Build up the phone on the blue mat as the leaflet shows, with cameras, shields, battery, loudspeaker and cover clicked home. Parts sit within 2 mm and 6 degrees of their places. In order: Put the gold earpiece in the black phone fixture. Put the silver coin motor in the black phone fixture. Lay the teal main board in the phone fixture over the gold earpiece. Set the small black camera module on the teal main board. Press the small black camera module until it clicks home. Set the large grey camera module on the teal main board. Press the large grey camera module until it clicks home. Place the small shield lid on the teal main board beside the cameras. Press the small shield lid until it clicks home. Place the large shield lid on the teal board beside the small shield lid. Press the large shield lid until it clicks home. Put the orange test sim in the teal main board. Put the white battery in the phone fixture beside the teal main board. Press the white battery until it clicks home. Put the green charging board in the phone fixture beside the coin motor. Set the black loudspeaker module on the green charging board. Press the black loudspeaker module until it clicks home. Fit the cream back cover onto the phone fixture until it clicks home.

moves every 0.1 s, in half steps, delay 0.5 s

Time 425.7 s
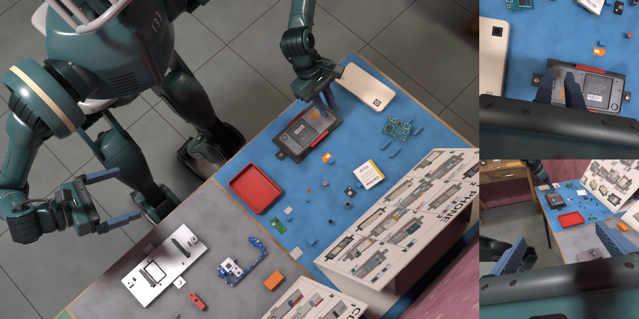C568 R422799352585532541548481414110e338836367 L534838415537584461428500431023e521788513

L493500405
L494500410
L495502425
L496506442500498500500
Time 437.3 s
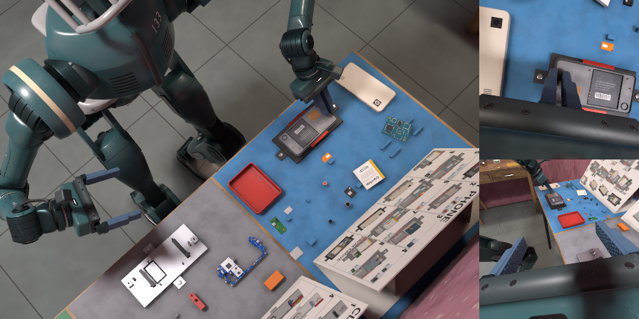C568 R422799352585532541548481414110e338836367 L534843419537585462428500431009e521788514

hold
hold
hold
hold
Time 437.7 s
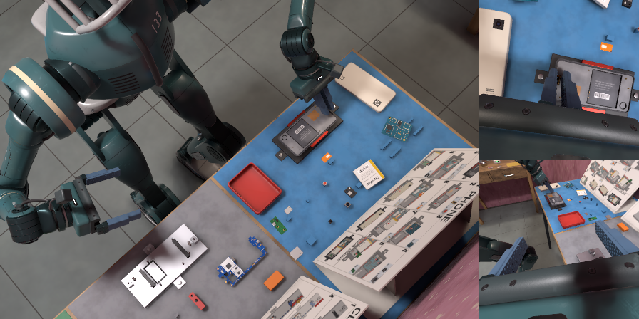C568 R422799352585532541548481414110e338836367 L534841419537585462428500431009e521787514

L501502498
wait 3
L499492489500500500517
L497486476
L496488448
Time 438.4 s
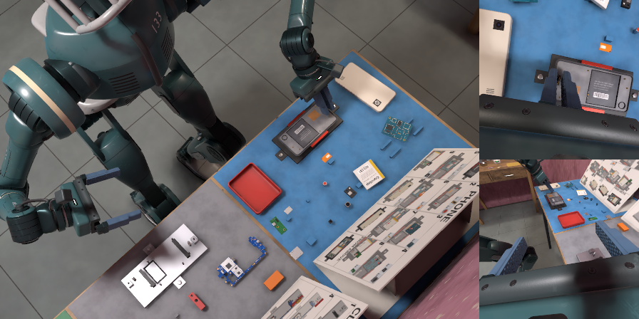C568 R422799352585532541548481414110e338836367 L534841419537585462428500431009e521787514

L495494425500498500500
L496498410
L493500405498498499500
L493500405498498499500
L493500405
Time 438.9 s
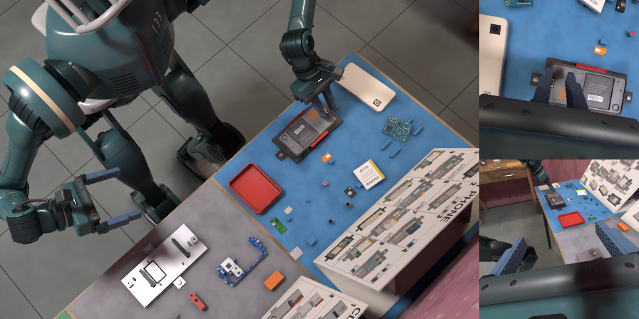C568 R422799352585532541548481414110e338836367 L534839415537585462428500431026e522788512

L493498405501498498500e503512400
L494500410
L496502423
L496508442498498499500
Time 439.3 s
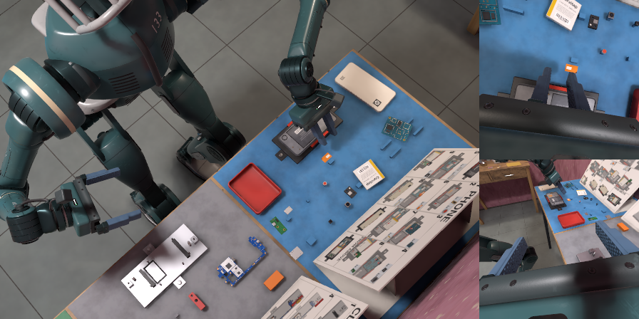C568 R422799352585532541548481414110e338836367 L533839396537584462429500430026e526796493

L498514468
L500518487
L500514500
hold
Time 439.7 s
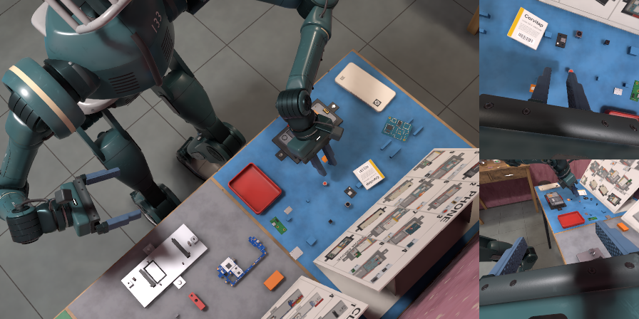C568 R422799352585532541548481414110e338836367 L531839377539584463430501429026e527800472

hold
hold
L500502500500500500490
L500504500500498500500
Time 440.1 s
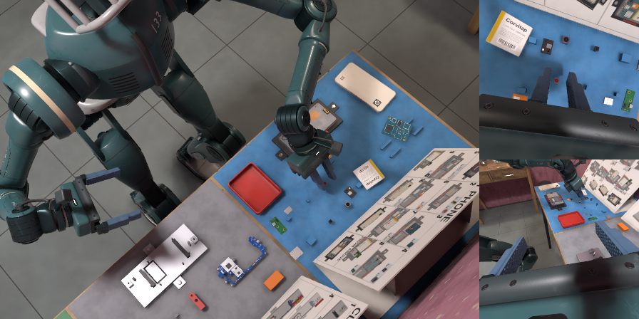C568 R422799352585532541548481414110e338836367 L531842371539584462430500428026e526802464

L500508500500496500500
L500508500
L500508500500498500500
L500508500
L498508499
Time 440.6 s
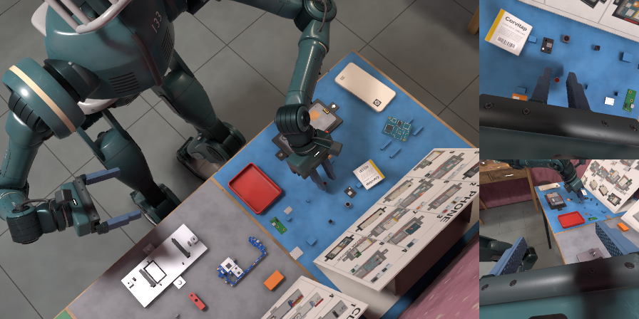C568 R422799352585532541548481414110e338836367 L531843371539584462430500428021e525802465

L500506500
L500506500
hold
hold
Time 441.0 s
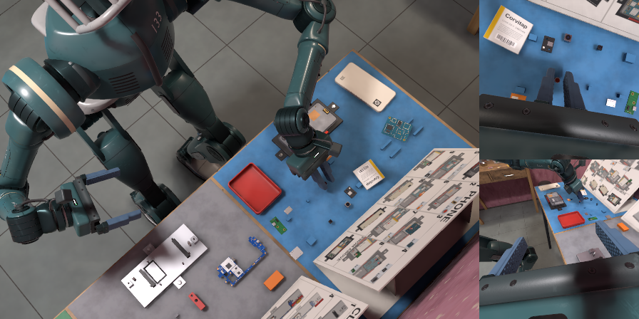C568 R422799352585532541548481414110e338836367 L531844371540584463432500427016e525803464

L500500500
hold
hold
L500500500500500500493
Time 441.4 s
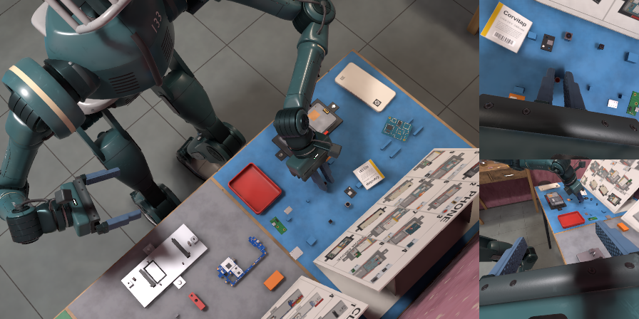C568 R422799352585532541548481414110e338836367 L531846371540584463432500427016e525804464

hold
hold
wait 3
L497482501
L494466506
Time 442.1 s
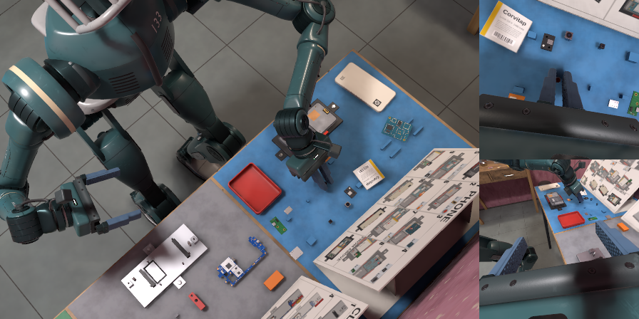C568 R422799352585532541548481414110e338836367 L531846371540584463432500427010e525804464

L476462528500502500500
L457470553500504500500
L445482572500504500500
L440494579500504500500
L438502581500504500500e501498559
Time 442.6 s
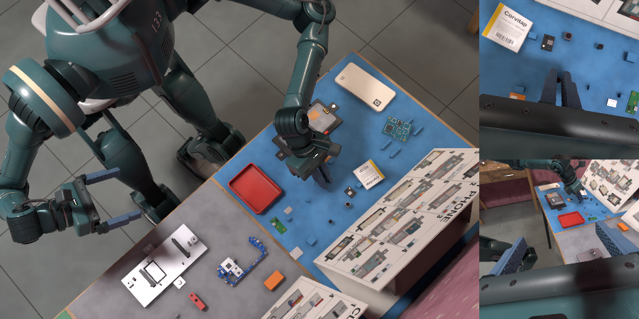C568 R422799352585532541548481414110e338836367 L531843371540584463432500427009e525803464

L438502579500504500500e501496555
L446504569
L458508556502502501500
L474514534502502501500
